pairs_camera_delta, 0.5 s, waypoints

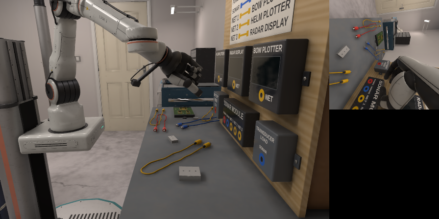R 132 -55 760, 79 61 11, 4 -24 97, 14, tips 24 42 155, 24 92 156, 9 61 105, -14 57 94, -30 55 85. Base. Camera 1175, -1 -97 -23

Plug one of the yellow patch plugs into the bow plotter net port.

position x=+13 y=+80 z=+2 rotation rx=-3.2 ry=-31.6 rz=+6.0 grip=+1 thumb thumb_x=+0 thumb_y=+0 thumb_z=+0 index index_x=+0 index_y=+0 index_z=+0 middle middle_x=+0 middle_y=+0 middle_z=+0 ring ring_x=+0 ring_y=+0 ring_z=+0 little little_x=+0 little_y=-1 little_z=+0
